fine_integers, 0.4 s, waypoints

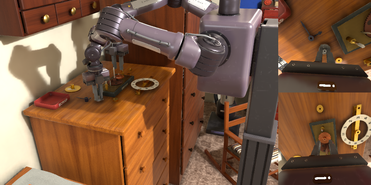R 594 -85 91, 0 0 -100, -100 1 0, 28. L 574 129 28, 0 0 -100, -51 -86 0, 13. Base. Camera -125 1020 574, 43 -79 -43, -89 -46 -4
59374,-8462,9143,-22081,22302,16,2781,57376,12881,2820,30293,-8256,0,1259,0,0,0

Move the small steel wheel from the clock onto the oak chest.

59402,-8466,9159,-22078,22302,6,2781,57399,12836,2742,30294,-8259,-11,2759,4,11,-1
